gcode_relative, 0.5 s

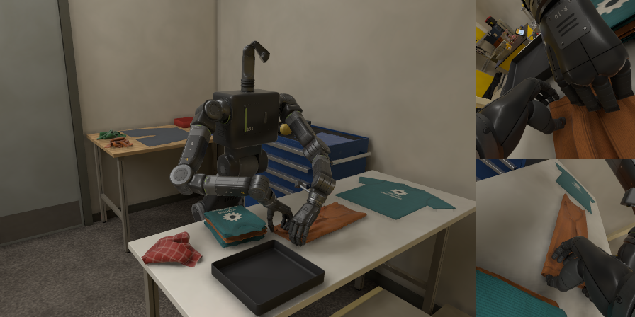R 398 -147 817, 0 1 -100, 10 99 1, 36, tips 15 21 124, 21 72 125, 4 72 125, -13 73 122, -28 75 109. L 509 -140 817, 0 1 -100, -11 99 1, 40, tips 15 -19 124, 21 -74 125, 4 -74 125, -13 -75 122, -28 -76 109. Base. Camera 1323 -1035 1482, -77 57 -29, 59 81 2

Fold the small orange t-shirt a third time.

T1 G91 G1 X0.1 Y1.9 Z-0.5 A0.0 B0.0 C0.0 S17.2
T1 M100 (thumb) 1.3 18.6 -4.0
T1 M100 (index) -0.1 -8.9 -1.3
T1 M100 (middle) 0.0 -4.6 -1.0
T1 M100 (ring) 0.0 -4.6 -0.2
T1 M100 (little) -0.1 -4.8 0.0
T2 G91 G1 X-0.5 Y1.9 Z0.3 A0.0 B0.0 C0.0 S17.4
T2 M100 (thumb) 1.3 -18.7 -4.2
T2 M100 (index) -1.1 8.9 -1.5
T2 M100 (middle) 0.0 5.6 -1.5
T2 M100 (ring) 0.0 5.6 0.0
T2 M100 (little) -0.1 4.7 0.0
